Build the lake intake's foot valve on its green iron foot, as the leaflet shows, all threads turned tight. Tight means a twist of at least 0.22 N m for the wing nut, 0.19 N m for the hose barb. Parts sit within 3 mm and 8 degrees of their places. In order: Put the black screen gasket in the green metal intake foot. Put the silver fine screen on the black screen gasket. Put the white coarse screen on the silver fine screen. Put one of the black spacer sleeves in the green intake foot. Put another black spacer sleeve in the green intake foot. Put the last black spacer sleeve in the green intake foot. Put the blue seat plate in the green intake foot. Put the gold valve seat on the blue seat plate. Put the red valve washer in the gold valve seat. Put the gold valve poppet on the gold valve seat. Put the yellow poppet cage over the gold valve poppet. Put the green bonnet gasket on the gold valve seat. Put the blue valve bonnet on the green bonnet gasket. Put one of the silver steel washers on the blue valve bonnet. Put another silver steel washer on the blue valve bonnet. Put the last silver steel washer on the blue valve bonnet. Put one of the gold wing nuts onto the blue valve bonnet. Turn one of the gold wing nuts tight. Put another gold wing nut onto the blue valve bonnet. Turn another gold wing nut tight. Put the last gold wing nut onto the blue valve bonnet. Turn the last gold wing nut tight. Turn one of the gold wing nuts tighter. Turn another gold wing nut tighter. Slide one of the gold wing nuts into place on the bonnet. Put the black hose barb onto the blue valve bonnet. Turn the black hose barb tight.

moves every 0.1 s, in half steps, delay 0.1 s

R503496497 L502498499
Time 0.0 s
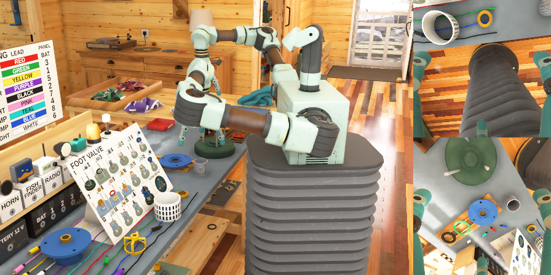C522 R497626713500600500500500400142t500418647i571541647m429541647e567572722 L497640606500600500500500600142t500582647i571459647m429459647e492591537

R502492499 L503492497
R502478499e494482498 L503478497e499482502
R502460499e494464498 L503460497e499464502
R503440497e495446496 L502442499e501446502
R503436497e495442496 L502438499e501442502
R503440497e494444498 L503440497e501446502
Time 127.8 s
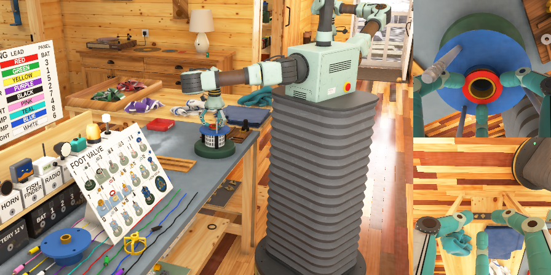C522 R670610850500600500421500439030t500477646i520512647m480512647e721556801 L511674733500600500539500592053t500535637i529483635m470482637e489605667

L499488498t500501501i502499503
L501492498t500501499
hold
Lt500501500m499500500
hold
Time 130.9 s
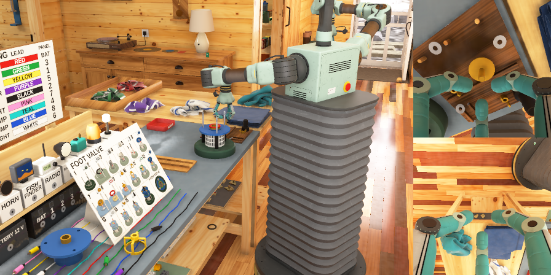C522 R670610850500600500421500439030t500477646i520512647m480512647e721556801 L527687796500600500541500591028t500522632i519489633m481489633e508616729

hold
L499512496
L499526496
L499542496
L499546498
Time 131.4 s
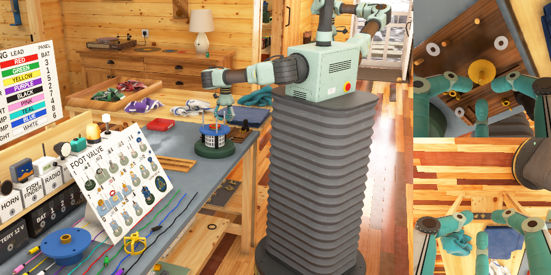C522 R670610850500600500421500439030t500477646i520512647m480512647e721556801 L527690796500600500541500591028t500522632i519489633m481489633e509617729

L499538498
L499526498
hold
hold
hold
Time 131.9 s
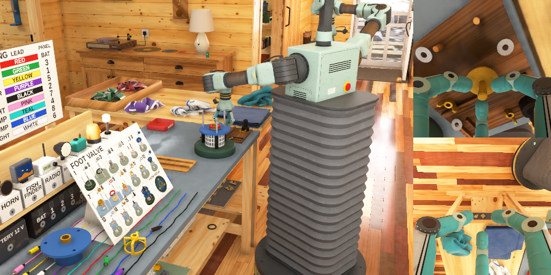C522 R670610850500600500421500439030t500477646i520512647m480512647e721556801 L527697796500600500541500591028t500522632i519489633m481489633e510621729

L501498496
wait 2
Lt500496500i495502500m504503500
hold
Lt500496500i495503500m504503500
Lt500496500i496503500m504503500
Li496503500m504502500
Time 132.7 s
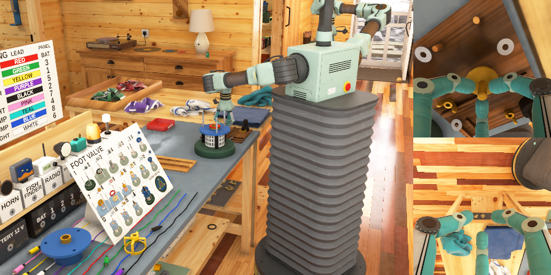C522 R670610850500600500421500439030t500477646i520512647m480512647e721556801 L527697796500600500541500591019t500518632i515491633m485491633e510622729

Lt500496500i495503500m505502500
Lt500496500m505502500
Lt500496500i497502500
Lt500500499i498501498m501501498
Lt500498498i495503496m503502497
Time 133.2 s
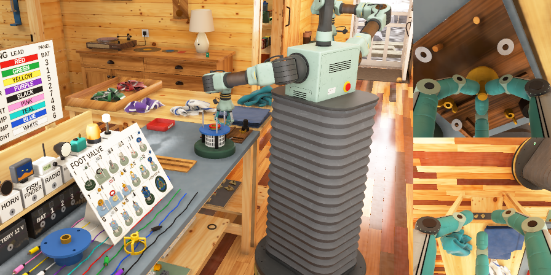C522 R670610850500600500421500439030t500477646i520512647m480512647e721556801 L527697796500600500541500591009t500513633i511494634m490494633e510622729

Lt500497496i493504494m506504494
Lt500496497m506503496
L501492498i494504496
L501480498t500496498
L499460496m505503497
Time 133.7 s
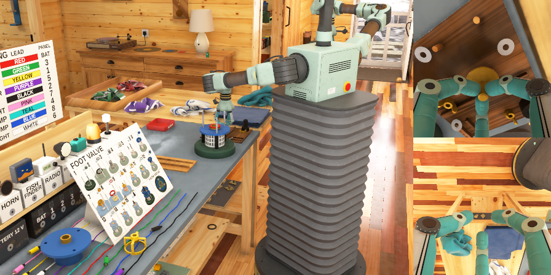C522 R670610850500600500421500439030t500477646i520512647m480512647e721556801 L527697796500600500541500591007t500513632i510495632m490494632e510621729

L497440489e487472496
L495414476e474458482
L488396455t500495497i493504495m507504496
L482386434t500494497i492505495m508504495
L478392412t500494496i491505494
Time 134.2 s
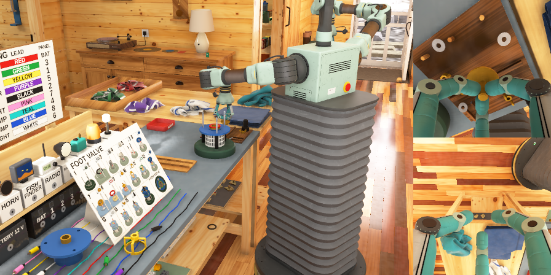C522 R670610850500600500421500439030t500477646i520512647m480512647e721556801 L526682792500600501541500591007t500513632i510495632m491495632e503612723

L474404397
L473416386
L470424381
L471428377
L469428376
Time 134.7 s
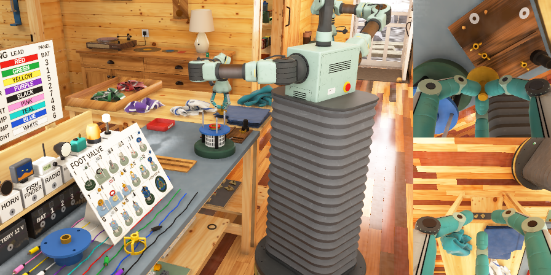C522 R670610850500600500421500439030t500477646i520512647m480512647e721556801 L521665772500600501541499591007t500513632i510495632m491494632e494602706

L469430376
L470440375
L468454374
L472486383
L477526406
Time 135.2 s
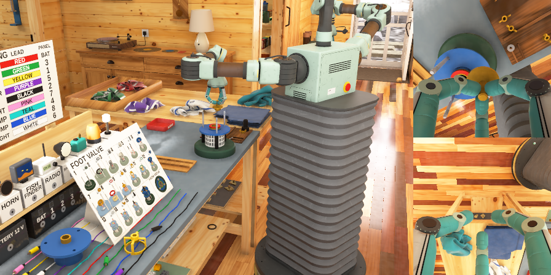C522 R670610850500600500421500439030t500477646i520512647m480512647e721556801 L514651743500600501541499591007t500513632i510495632m491494632e488594674

L486556435
L492568464
L498560485498498499500
L501542496
L501522498
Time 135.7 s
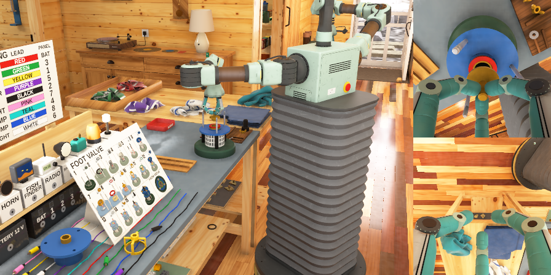C522 R670610850500600500421500439030t500477646i520512647m480512647e721556801 L511661733500600500541500591007t500513632i510495632m491494632e489599666

L501508498
hold
hold
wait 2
L501498498
L501502498499500498500
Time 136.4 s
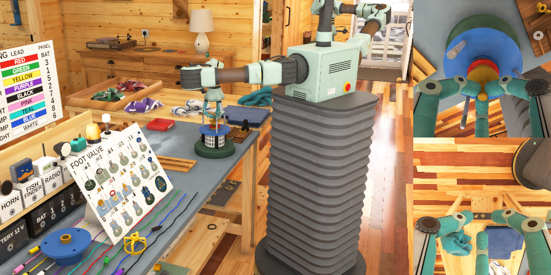C522 R670610850500600500421500439030t500477646i520512647m480512647e721556801 L511665733500600500540500592007t500513632i510495632m491494632e489600666

L501506498
L501508498
L501510498m507505494
L501510498
L501510498
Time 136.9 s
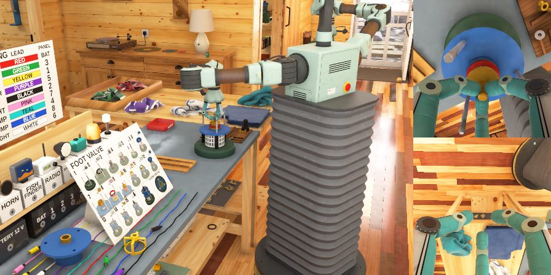C522 R670610850500600500421500439030t500477646i520512647m480512647e721556801 L511667733501600499540500592007t500513632i509495632m491495632e489601667

L501510498
L502510499
L502510499
hold
hold
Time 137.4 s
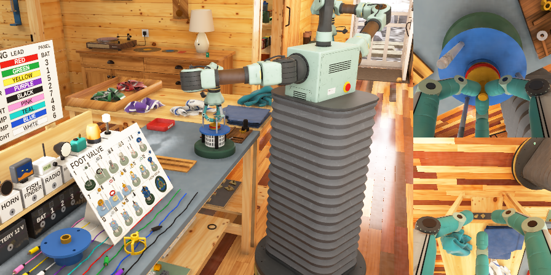C522 R670610850500600500421500439030t500477646i520512647m480512647e721556801 L511670733501600499540500592007t500513632i509495632m491495632e489603667

hold
Lt500496497i494504495m506504496
L501494498t500499499i498501499m502501499
L501482498t500501500i501500500m499500500
L501466498t500502500i502499500m498499500
L501438496t500503500i503498500m497498500
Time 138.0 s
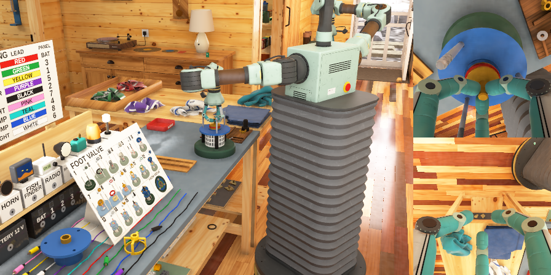C522 R670610850500600500421500439030t500477646i520512647m480512647e721556801 L511669733501600499540500592009t500514632i510495633m490494633e489603667

L501414496t500504499i503498499m497498499
L501402498501500502500t500512501i511493500m489494500
L501402498t500517503i517490503m483490503
L501418498t500518509i523487513m477487513
L501436496t500519513i516491511m480488514
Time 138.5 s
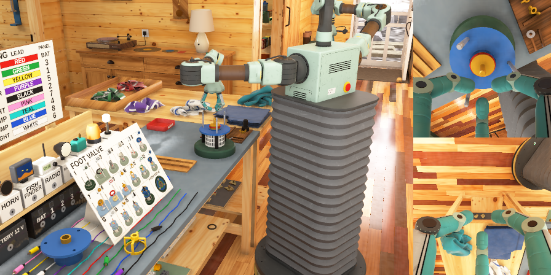C522 R670610850500600500421500439030t500477646i520512647m480512647e721556801 L511653733500600500540500592031t500525633i520489633m480489633e489595666

L501456496i513492510
L501472496
L499484498
hold
Lt500502500
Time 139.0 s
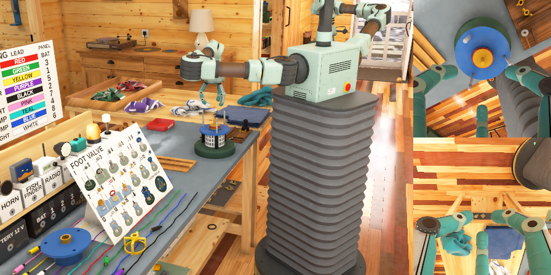C522 R670610850500600500421500439030t500477646i520512647m480512647e721556801 L511644733500600500540500592074t500544647i540477647m460477647e489590666

L501498498
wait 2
B499502500
B497509500
B494519500
B491529499
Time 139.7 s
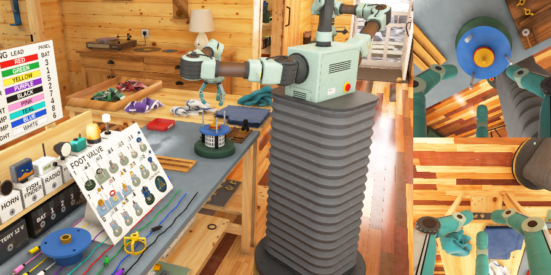C522 R669611849500600499421499439030t500477646i520512647m480512647e720556800 L511643732500600499540501592076t500546647i540477647m460477647e488590665

B488538499
B485547500
B482554500
B481558499
B480562499
